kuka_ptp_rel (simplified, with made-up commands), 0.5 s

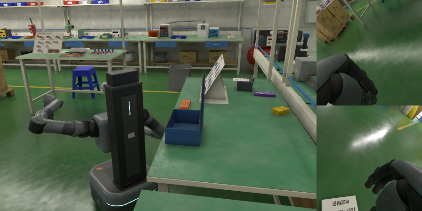R joints -18 42 -5 111 68 -61 -54, 396 -315 148, 1 0 -100, 54 84 0, 53, tips 17 12 123, 27 81 125, 6 82 125, -16 82 121. L joints 52 111 -35 130 90 -62 46, 520 318 591, 1 0 -100, -100 1 -1, 0, tips 16 -42 123, 24 -53 125, 6 -53 125, -13 -51 121. Torso joints 88. Base. Camera -1559 756 1413, 77 -54 -35, -58 -81 -2

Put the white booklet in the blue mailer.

R: PTP_REL {A1 8.31, A2 1.54, A3 -5.59, A4 -10.87, A5 8.41, A6 -5.94, A7 -19.40}
R: GRIP(88.0)
R: SET_thumb({thumb_x -0.1, thumb_y -14.5, thumb_z 0.1})
R: SET_index({index_x 1.3, index_y 14.4, index_z 0.1})
R: SET_middle({middle_x 0.0, middle_y 13.9, middle_z 0.1})
R: SET_ring({ring_x -1.3, ring_y 14.4, ring_z 0.1})
L: PTP_REL {A1 0.00, A2 0.12, A3 -0.01, A4 0.04, A5 0.07, A6 0.10, A7 -0.02}
L: GRIP(0.5)
